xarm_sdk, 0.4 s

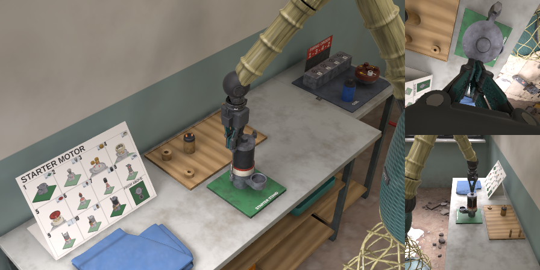R 660 -193 242, 0 1 -100, -77 64 0, 3. Camera 689 1177 1358, 4 -78 -62, -100 -5 0
arm.set_servo_cartesian([659.9, -193.3, 242.2, 179.9, 0.5, -130.1])
arm.set_gripper_position(21)

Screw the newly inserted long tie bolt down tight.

arm.set_servo_cartesian([660.0, -192.5, 243.9, 180.2, 0.4, -177.9])
arm.set_gripper_position(0)
